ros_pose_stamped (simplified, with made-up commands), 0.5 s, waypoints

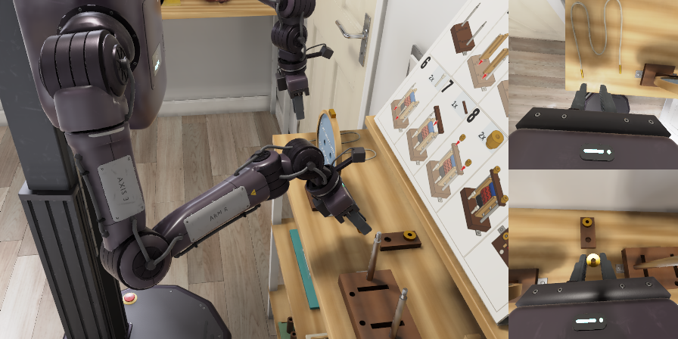R 542 -105 72, 64 -3 -77, 15 -98 16, 25. L 431 256 126, 17 2 -99, 13 -99 0, 24. Base. Camera 313 -899 809, 0 80 -60, 100 0 1
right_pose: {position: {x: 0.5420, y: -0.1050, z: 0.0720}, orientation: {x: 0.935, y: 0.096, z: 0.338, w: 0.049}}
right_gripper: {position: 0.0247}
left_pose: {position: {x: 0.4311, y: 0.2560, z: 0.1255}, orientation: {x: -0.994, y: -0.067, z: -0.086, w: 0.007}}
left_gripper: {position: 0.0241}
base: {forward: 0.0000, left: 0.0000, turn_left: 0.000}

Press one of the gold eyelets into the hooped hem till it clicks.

right_pose: {position: {x: 0.4679, y: -0.0633, z: 0.0974}, orientation: {x: 0.804, y: 0.240, z: 0.530, w: 0.118}}
right_gripper: {position: 0.0005}
left_pose: {position: {x: 0.4312, y: 0.2557, z: 0.1255}, orientation: {x: -0.994, y: -0.067, z: -0.085, w: 0.007}}
base: {forward: 0.0000, left: 0.0002, turn_left: 0.000}
